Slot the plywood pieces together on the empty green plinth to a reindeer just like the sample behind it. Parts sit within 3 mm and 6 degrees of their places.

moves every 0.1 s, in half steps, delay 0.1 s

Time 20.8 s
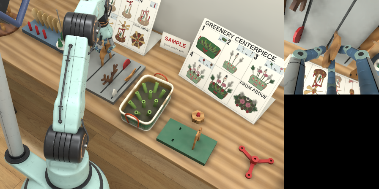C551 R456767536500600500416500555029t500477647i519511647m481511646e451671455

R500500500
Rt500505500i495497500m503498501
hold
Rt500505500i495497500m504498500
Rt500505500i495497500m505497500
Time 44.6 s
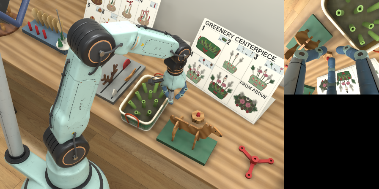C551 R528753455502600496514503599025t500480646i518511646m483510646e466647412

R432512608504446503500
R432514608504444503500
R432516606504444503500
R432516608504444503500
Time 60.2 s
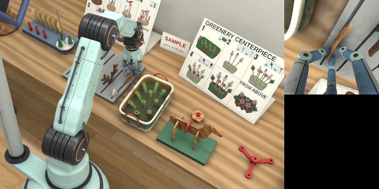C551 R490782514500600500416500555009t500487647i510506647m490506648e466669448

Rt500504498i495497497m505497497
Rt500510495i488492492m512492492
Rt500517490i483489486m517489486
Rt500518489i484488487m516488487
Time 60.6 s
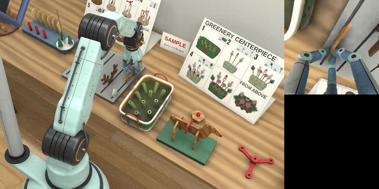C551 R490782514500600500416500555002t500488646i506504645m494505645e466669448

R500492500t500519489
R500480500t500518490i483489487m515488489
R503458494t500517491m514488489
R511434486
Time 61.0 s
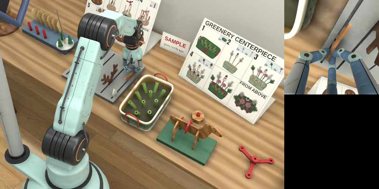C551 R490778514500600500416500555002t500488646i505505645m494505645e466666446

R526416466m518488487
R545414443
R558418427498500500500
R564430416
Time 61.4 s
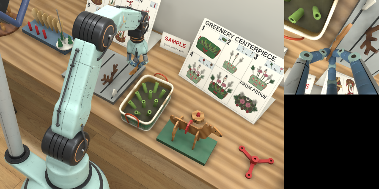C551 R501758501500600500416500555001t500488646i506505645m495505645e465656433

R571438409
R574444408496498501500
R574450406
R576456404
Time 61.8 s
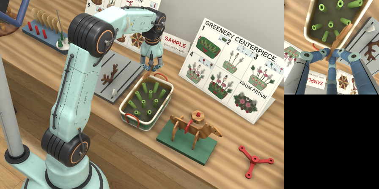C551 R515747483500600499416500554001t500488646i506505645m495505645e466650420

R577460402
R577462402496500499500
R579466400
R581470401
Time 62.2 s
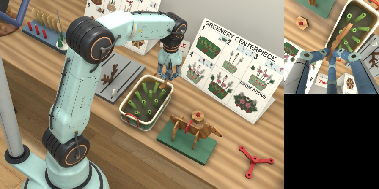C551 R534738459500600498416501554001t500488646i506505645m495505645e467647412

R581472399496500497500
R579476398
R579482400496498499500
R584486397
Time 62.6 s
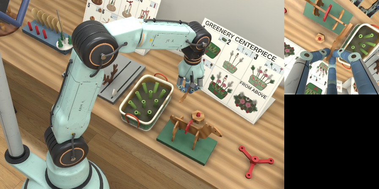C551 R549733440500600497416502554001t500488646i506505645m495505645e472647408

R578492404
R566502416
R550512438
R529518465
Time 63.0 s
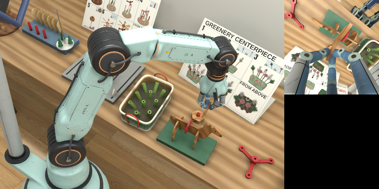C551 R564734421500600496415502553001t500488646i506505645m495505645e480650405

R513516484
R505508495
hold
hold
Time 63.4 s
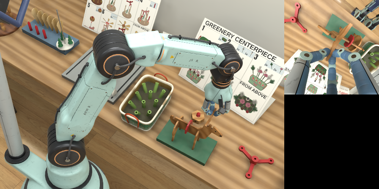C551 R565735419501600496415503553001t500488646i506505645m495505645e482651405

hold
R500502502498500498500
R500504502497502495500
R498506502
R500508502
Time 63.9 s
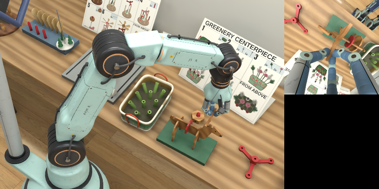C551 R565736420503600494416505554001t500488646i506505645m495505645e481651405

R500510500
R500510500
R500510500
R500510500
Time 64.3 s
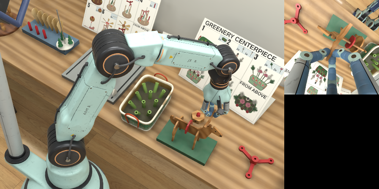C551 R565738420503600494416505554001t500488646i506505645m495505645e482651405

R500510500
R500510500
R500510500
R500510500
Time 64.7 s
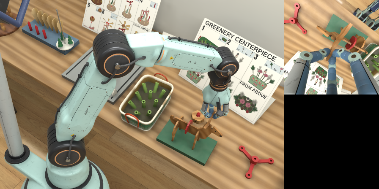C551 R565740420503600494416505554001t500488646i506505645m495505645e482651405

R500510500
R500510500
R500510500
R500510500
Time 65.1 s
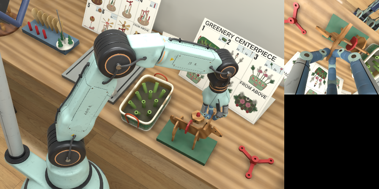C551 R565742420503600494416505554001t500488646i506505645m495505645e483652405

R500510500
R500510500
R500508500
hold
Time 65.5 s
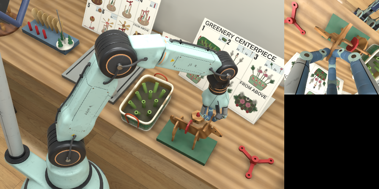C551 R565745420503600494416505554001t500488646i506505645m495505645e483652406

hold
hold
Rt500509496i491494494m509494494
Rt500499500i499500500m501500500
Rt500498500i502501500m498501500
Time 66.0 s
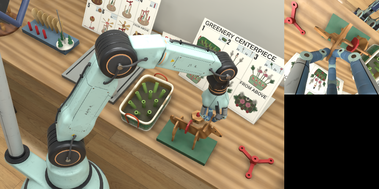C551 R565745420503600494416505554003t500487647i506505645m494505645e483652406

Rt500496500i503502500m497502500
Rt500493499i507504500m492504500
Rt500493500i508504501m492504501
Rt500497500i507503501m492503501
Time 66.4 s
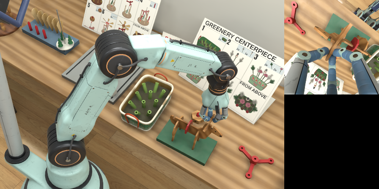C551 R565745420503600494416505554014t500481646i510508645m489508645e483652406

Ri505502501
R500498502
R499496506
R499488506
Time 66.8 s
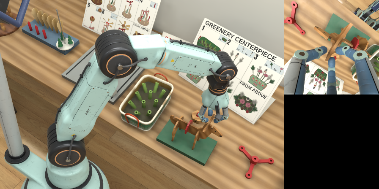C551 R565744420503600494416505554023t500480647i517510646m483510646e483652406

R499478504
R488466510
R469456527
R442460551
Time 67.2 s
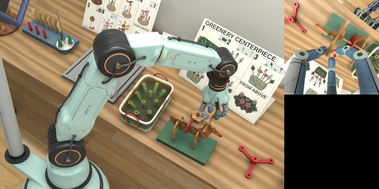C551 R562737423503600494416505554024t500480647i517510646m483510646e479650406

R420478571
R408494583502500500500
R405504585
R403510586502500502500
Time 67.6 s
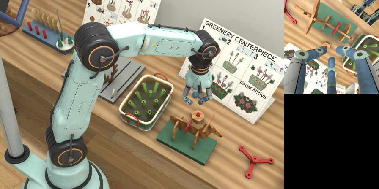C551 R543735440503600495416506554024t500480647i517510646m483510646e466645407

R403516586504500503500
R403520586
R405520585504500503500
R405524585
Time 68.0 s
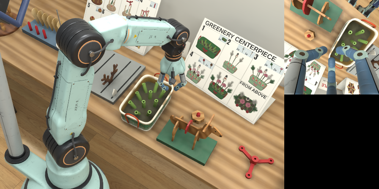C551 R522738459503600496416504554024t500480647i517510646m483510646e459643408

R405526585
R405528585504500503500
R405530585
R407530585504502503500
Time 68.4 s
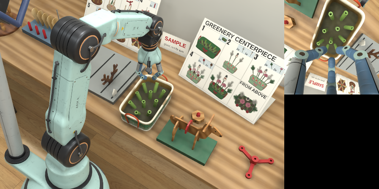C551 R501744477502600497416503554024t500480647i517510646m483510646e457644412

R407532585504502503500
R405536585504500503500
R407538585504500503500
R415538578
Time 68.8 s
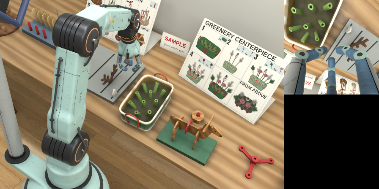C551 R483750493501600499416502555024t500480647i517510646m483510646e456648422

R425536568504500503500
R444532549
R466526530
R483518517
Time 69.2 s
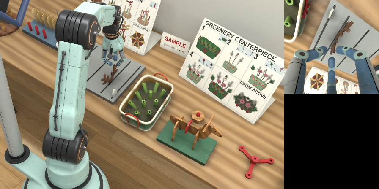C551 R468758506500600500416501555024t500480647i517510646m483510646e454652431

hold
hold
hold
R500510500t500497500i503501500m497502500
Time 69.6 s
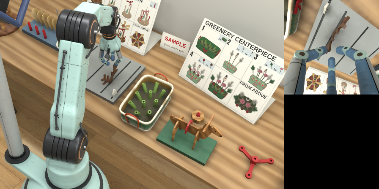C551 R467759507500600500416500555024t500480647i517510646m483510646e454653432

R500522500
R498538500
R498552500
R500560500
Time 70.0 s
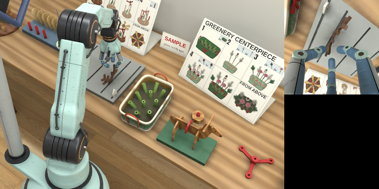C551 R467765507500600500416500555029t500477647i519511646m481512646e455655436

R500558500
R500544498
R500528498
hold
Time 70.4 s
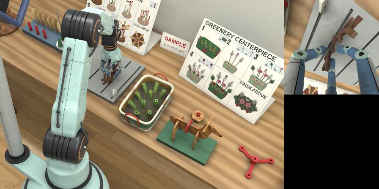C551 R467776507500600500416500555030t500477647i520511646m480512646e456659440

R500504500
hold
hold
Rt500505500i496498500m504498500
hold
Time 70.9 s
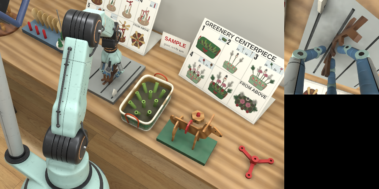C551 R467777506500600500416500555026t500479647i518511646m482511646e456659440

Rt500505500m504498500
Rt500505500i496498500m504497500
Rt500505500i496498500m504497500
Rt500505500i496498500m504497500
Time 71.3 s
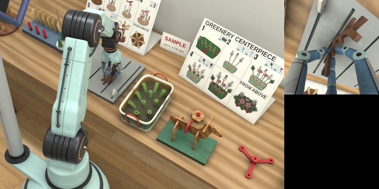C551 R467777507500600500416500555016t500485647i514509646m486508646e456659440

Rt500505500i496498500m504498500
Rt500505500i496497500m504498500
Rt500500499i496497500m500499500
Ri498498500m499500500
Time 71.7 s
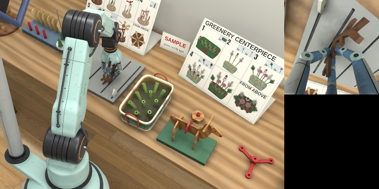C551 R467777507500600500416500555010t500488647i511507647m489507647e456659440

Rt500508496i493495495m508494495
Rt500516493i486491490m516490490
R500498500t500520490i482488486m521487486
R500486500i485488489m515488489
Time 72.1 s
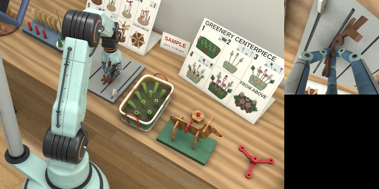C551 R467777506500600500416500555002t500490646i506506644m495506644e456659440

R502472498m513487490
R515454486i486488489
R534440470
R558434448i487487490m512487490
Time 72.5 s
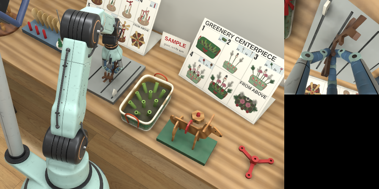C551 R471768503500600501416500555002t500489646i506506644m494506644e456654434

R575438432498500500500
R583440424
R585444422
R587446422496498499500i488486490m511486490
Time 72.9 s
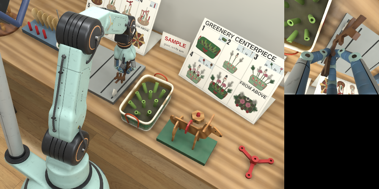C551 R488754488500600501416500555002t500489646i506505644m494506644e458647419

R587450422
R590454421
R590456421
R592454419496500499500
